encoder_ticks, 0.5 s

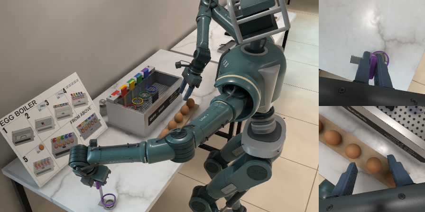R joints 117 24 -117 138 -109 56 80, 318 -27 125, 30 25 -92, 64 -77 0, 55. L joints 95 76 -103 54 117 -92 -111, 415 575 109, 1 -39 -92, -100 -4 0, 9. Torso joints 374. Base. Camera -84 1220 1005, 31 -75 -59, -92 -38 -1
3381,2326,721,3620,813,2681,2960,55,3126,2914,871,2668,3384,1004,788,9,374,0,0,2048

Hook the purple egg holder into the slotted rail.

3331,2296,682,3638,693,2698,3070,55,3127,2914,872,2668,3383,1004,788,0,374,0,0,2048
